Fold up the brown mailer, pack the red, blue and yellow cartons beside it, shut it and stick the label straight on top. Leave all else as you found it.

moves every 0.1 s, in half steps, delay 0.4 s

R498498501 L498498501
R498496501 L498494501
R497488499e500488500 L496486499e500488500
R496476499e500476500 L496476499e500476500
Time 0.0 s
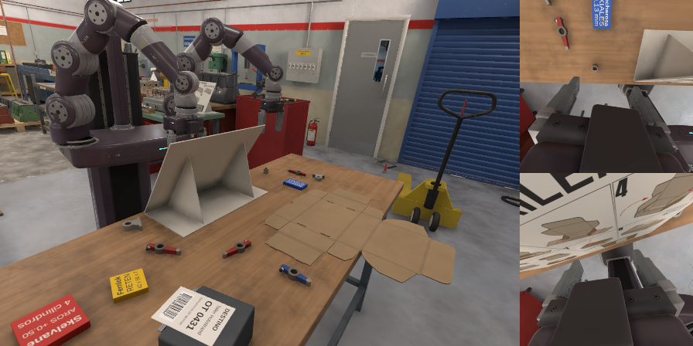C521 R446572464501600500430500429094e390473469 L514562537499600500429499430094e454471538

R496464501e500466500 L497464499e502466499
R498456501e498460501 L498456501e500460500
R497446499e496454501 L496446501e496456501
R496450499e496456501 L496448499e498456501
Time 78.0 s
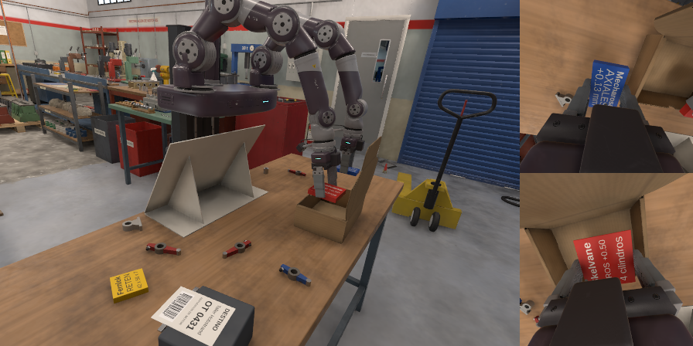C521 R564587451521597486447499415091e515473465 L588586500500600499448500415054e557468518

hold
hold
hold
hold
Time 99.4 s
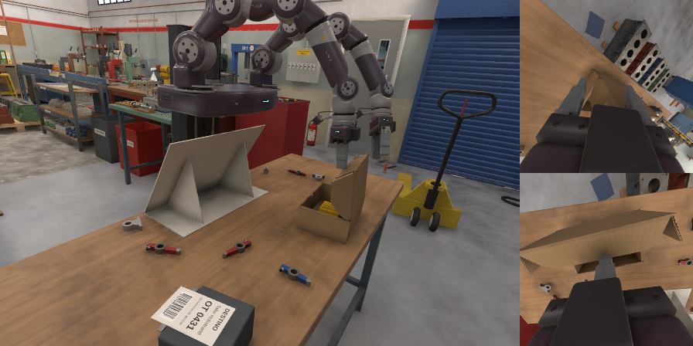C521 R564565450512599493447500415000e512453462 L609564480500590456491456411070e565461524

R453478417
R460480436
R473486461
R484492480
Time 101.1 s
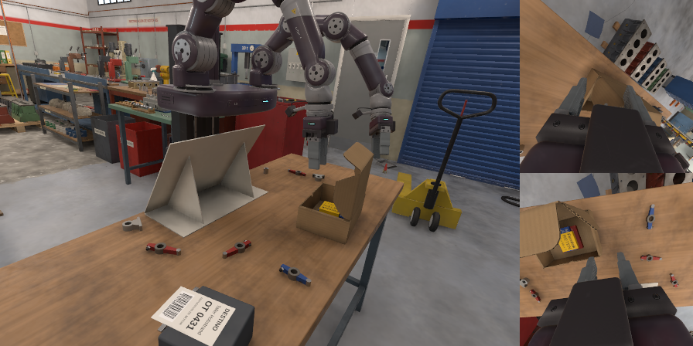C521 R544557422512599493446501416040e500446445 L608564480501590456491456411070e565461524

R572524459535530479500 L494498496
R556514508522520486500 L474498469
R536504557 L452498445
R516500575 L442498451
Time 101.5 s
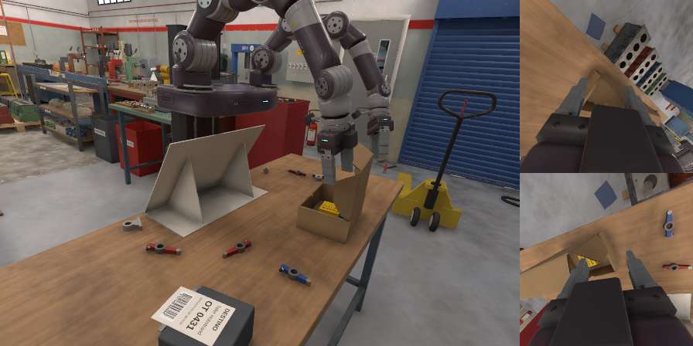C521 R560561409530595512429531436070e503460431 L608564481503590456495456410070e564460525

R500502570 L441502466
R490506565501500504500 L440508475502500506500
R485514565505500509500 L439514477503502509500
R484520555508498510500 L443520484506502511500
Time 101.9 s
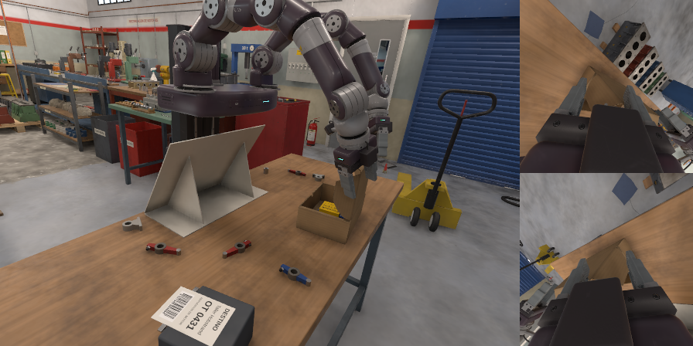C521 R570564413539590521426544450070e507465433 L602564473503590456495456410070e560459520

R479524548508498510500 L446524492506500511500
R469532539507500512500 L451532505507500512500
R462538531507500512500 L455540516507500514500
R461546522505500509500 L461550522
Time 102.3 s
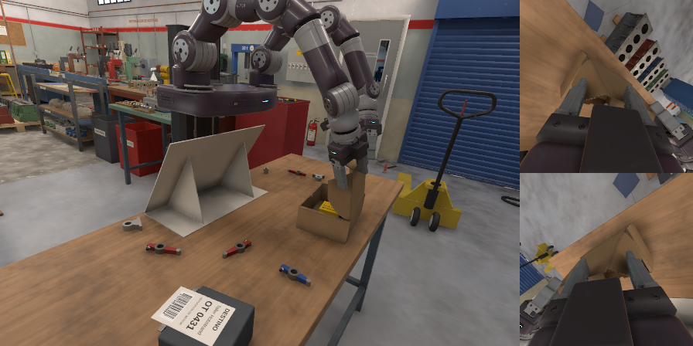C521 R569566425536591522424542450070e508463437 L591566468500590457497457410070e556458516

R464554517 L466558523501500504500
R472556510 L475556520
R478544504 L483550517
R487488488 L493530509
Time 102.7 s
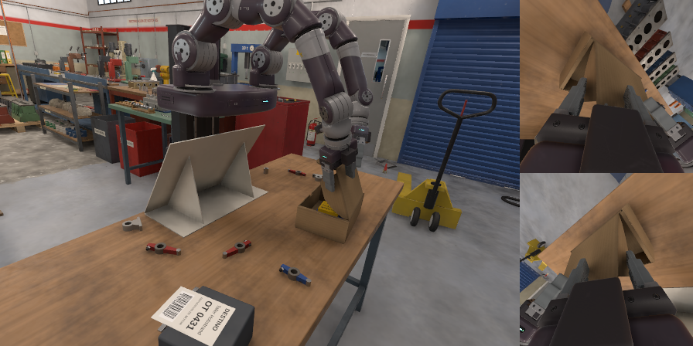C521 R563573434528592527421538452070e510465439 L581573469492592462500462408070e556461513

R494432479500500500493
R491416488499496498500
R486430507499488498480 L495504504502504499508
R479458531499478496500 L504504505501512496500
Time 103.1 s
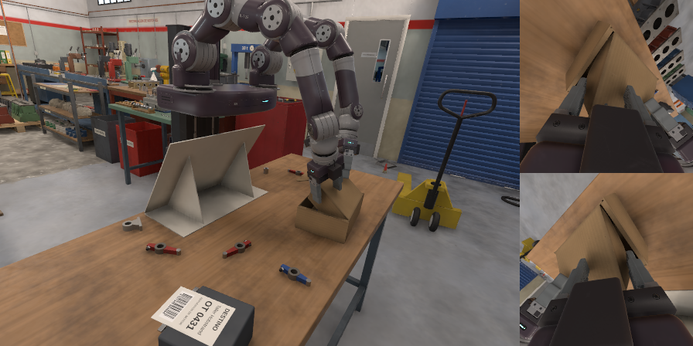C521 R556585436526592528421537452070e509471438 L575586473490592462501462407070e556471513

R474482552498468494481 L513504506499520492508
R471494561498464494500 L518506508498524490500
R472496565498466494483 L518506508498526488508
R473498567498466494500 L516506509498526488500
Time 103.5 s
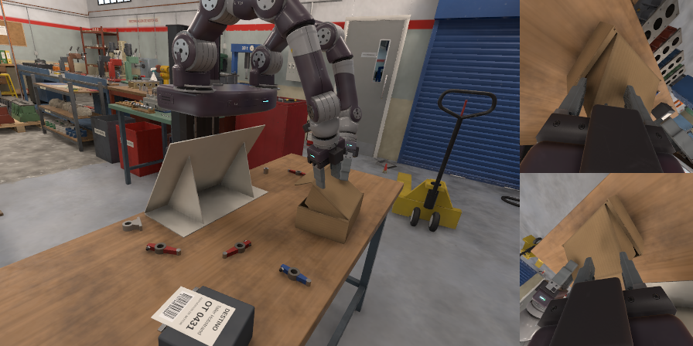C521 R554569435526592529424538447043e505459440 L575586473490592462499462408078e556471513

R475500566498466494495 L513504508498524490500
R486510573499476496500 L508502505500514494500
R496524584499486498500
R505534590
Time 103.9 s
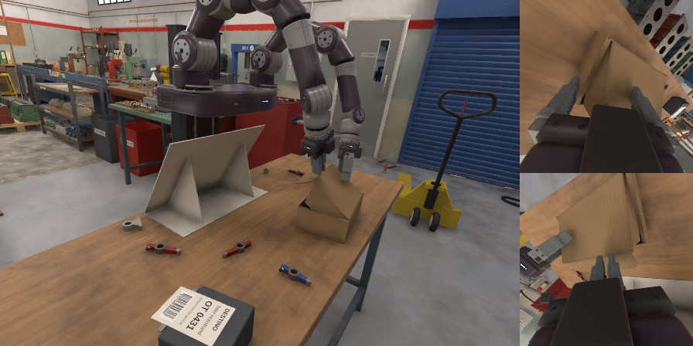C521 R550568446523592532440540431004e504456445 L579588474490592462482461410094e558473515

R512538585
R509540554
R507538514501500497500
R511536494
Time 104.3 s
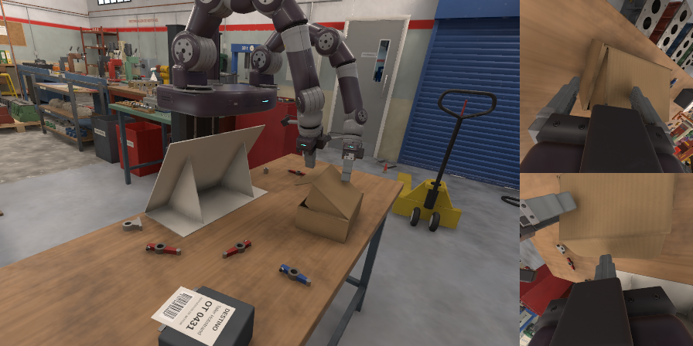C521 R547572465519592535455540420000e506459456 L581588475489592462470461413094e559474515

R515534488
R521526486
R522518486
R524508485
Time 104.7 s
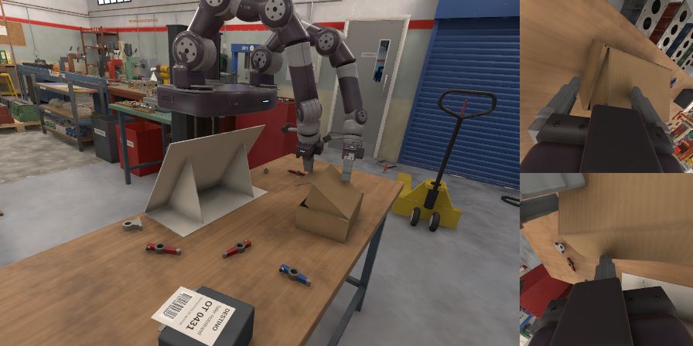C521 R549580474519592535456540420000e509465460 L581588476489592462470461413094e559474515

R521504488 L497500499
R514508493 L492508503
R501514497 L488518507
R492516503 L486524507
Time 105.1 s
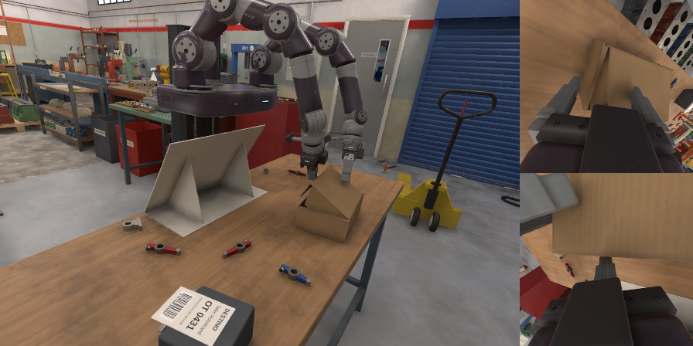C521 R554586472519591536456541420000e512471458 L581588476490592463470461413094e559474515

R484514508 L488526507
R473504514 L488528507
R464492519 L489526506
R463482520 L491524505
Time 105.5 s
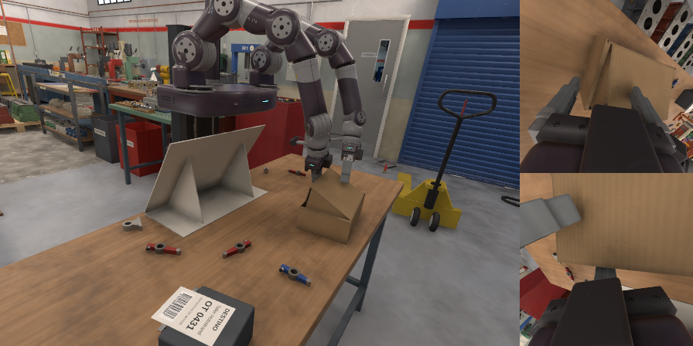C521 R556589470519591536456541420000e514475458 L580591476490592462470461413094e558477515

R466474517 L492522503
R473464514 L494520502
R483460511 L496520501
R491474505
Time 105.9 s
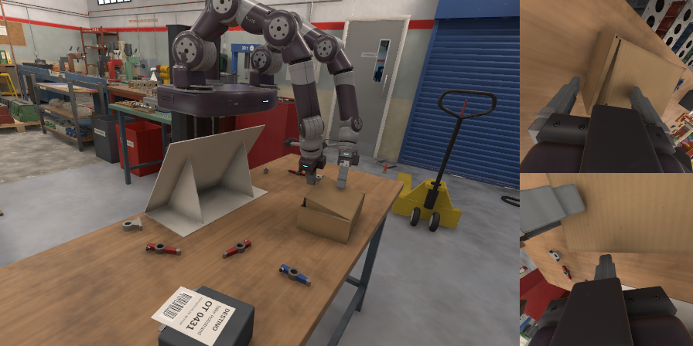C521 R551589474520591535456541420000e510473460 L578596477490592462470461413094e558482515

hold
hold
hold
hold
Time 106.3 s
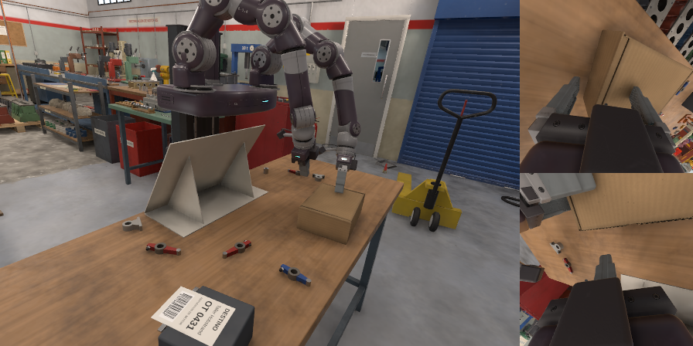C521 R546582476520591535456541420000e506466462 L578601477489592462470461413094e559485515

R498500452504518499510 L501464508
R501500402506534500515 L509432520501502497487
R498500384508540499500 L533444550504514492500
R498502384508540497507 L555472582506528487486
